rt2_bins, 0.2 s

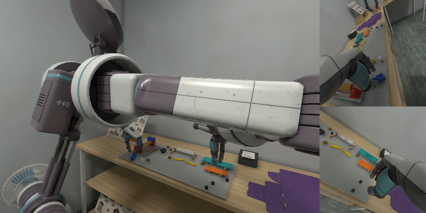R 528 -355 176, -1 0 -100, 99 15 0, 29, tips 21 33 153, 30 83 155, 6 82 154. L 441 201 78, 0 0 -100, -56 83 0, 30, tips 21 -33 153, 30 -83 155, 6 -83 155. Camera -242 -659 550, 73 67 -14, 68 -73 4

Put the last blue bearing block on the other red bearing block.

0 128 128 128 128 128 128 192 128 128 128 128 128 128 128 128 128 128 128 118 128 128 128 182 128 129 128 128 127 128 128 127 128
